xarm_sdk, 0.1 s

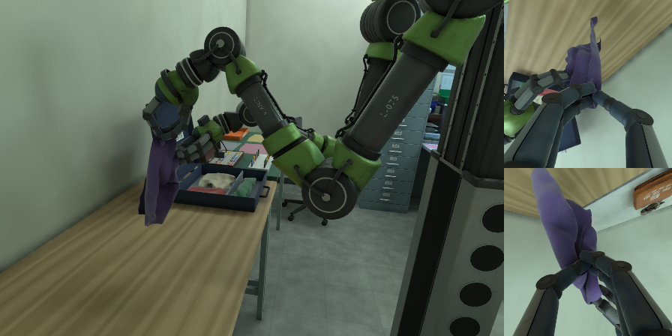R 584 45 1128, 38 83 -40, -87 47 14, 0, tips 0 -4 145, 12 -3 145, -12 5 148. L 600 90 1198, 39 -26 -88, 83 52 21, 0, tips 0 16 143, 12 1 145, -12 2 144. Base. Camera 291 768 1356, 14 -94 -31, -99 -16 5
right.set_servo_cartesian([583.8, 45.3, 1128.0, 160.7, 64.6, -135.7])
right.set_gripper_position(0)
right.move_thumb(0.0, -4.5, 144.9)
right.move_index(11.5, -3.0, 145.1)
right.move_middle(-11.5, 5.1, 147.9)
left.set_servo_cartesian([600.5, 90.2, 1197.9, 166.7, 24.8, 116.6])
left.set_gripper_position(0)
left.move_thumb(0.0, 16.3, 143.1)
left.move_index(11.5, 1.3, 144.6)
left.move_middle(-11.5, 1.7, 143.9)
base.move(0.0, 0.0, 0.0)

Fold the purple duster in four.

right.set_servo_cartesian([582.9, 37.9, 1126.2, 160.7, 64.7, -135.6])
right.move_thumb(0.0, 24.9, 125.0)
right.move_index(11.5, -23.4, 131.6)
right.move_middle(-11.5, -23.6, 131.3)
left.set_servo_cartesian([600.4, 90.0, 1198.0, 166.6, 24.7, 116.6])
left.move_thumb(0.0, -9.0, 129.6)
left.move_index(11.5, 20.1, 133.4)
left.move_middle(-11.5, 19.1, 133.4)
base.move(0.0, -0.2, 0.0)
